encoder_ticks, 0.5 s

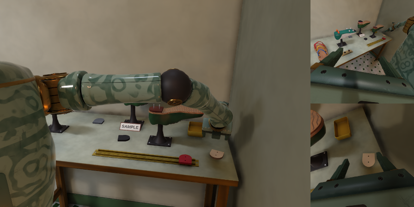R joints 87 134 -122 68 -26 29 -68, 2 -837 108, 42 -51 -75, -78 -63 -1, 82. L joints 57 55 -30 128 -83 67 -51, 405 96 346, 6 -94 -33, -100 -4 -7, 110. Torso joints 284. Base. Camera -555 -99 576, 75 -56 -34, -59 -81 2
3040,3573,659,2822,1756,2377,1271,82,2692,2670,1702,3499,1102,2811,1466,110,284,0,0,2048

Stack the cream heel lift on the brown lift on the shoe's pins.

3144,3541,533,2800,1816,2190,1390,82,2692,2671,1702,3499,1103,2811,1466,110,284,0,0,2048
